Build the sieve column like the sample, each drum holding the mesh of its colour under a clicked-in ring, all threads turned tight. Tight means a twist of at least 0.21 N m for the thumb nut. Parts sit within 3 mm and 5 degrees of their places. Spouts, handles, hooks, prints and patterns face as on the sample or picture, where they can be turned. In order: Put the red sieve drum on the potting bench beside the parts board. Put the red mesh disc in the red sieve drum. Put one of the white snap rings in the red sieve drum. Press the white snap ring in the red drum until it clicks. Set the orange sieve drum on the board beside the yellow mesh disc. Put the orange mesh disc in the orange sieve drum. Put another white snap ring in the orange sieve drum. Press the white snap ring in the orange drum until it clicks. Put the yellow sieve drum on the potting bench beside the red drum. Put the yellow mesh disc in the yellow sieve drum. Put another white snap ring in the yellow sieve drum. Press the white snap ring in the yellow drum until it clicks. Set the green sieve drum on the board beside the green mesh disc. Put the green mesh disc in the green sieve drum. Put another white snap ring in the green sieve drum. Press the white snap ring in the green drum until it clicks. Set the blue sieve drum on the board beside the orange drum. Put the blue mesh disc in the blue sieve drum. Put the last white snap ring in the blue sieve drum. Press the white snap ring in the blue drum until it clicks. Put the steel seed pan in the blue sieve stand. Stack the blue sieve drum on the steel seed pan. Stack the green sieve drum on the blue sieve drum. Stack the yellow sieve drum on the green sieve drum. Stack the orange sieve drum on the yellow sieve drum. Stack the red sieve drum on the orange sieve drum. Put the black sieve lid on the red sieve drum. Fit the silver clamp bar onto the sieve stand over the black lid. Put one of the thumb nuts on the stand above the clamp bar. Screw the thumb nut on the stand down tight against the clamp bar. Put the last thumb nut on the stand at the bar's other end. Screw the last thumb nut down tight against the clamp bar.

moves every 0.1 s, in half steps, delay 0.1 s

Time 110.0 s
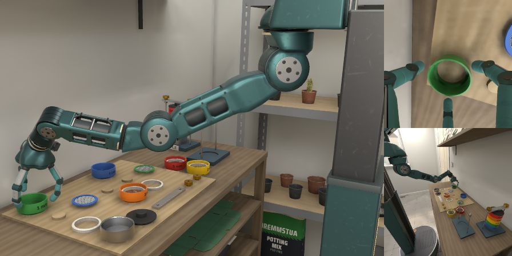C514 R392618509483598501570513430092t500446652i547527653m453527653e480568498

hold
hold
Rt500503500i498499500m502499500
Rt500509500i493496500m507496500
Rt500512500i490494500m510494500
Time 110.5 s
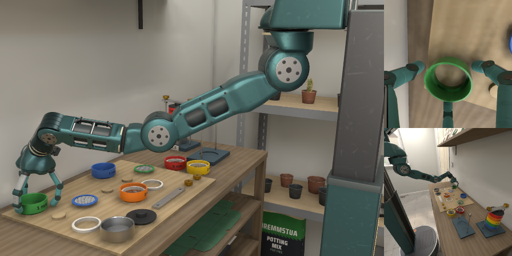C514 R392621509482598501570513430091t500446652i547527653m453527653e480568498

Rt500512500i490494500m510494500
Rt500501500i498499499m502499499
Rt500505499i491495498m509495498
Rt500511497i484491496m516491496
